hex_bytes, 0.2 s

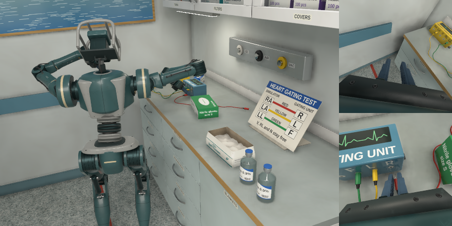R 83 682 1954, 65 75 13, 32 -11 -94, 11. L -506 499 2067, 24 68 69, 94 0 -34, 28. Base. Camera 722, -2 39 92, 100 6 0

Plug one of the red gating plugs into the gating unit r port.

79981B8798657FB836FF3800800800800800800BF9800800800
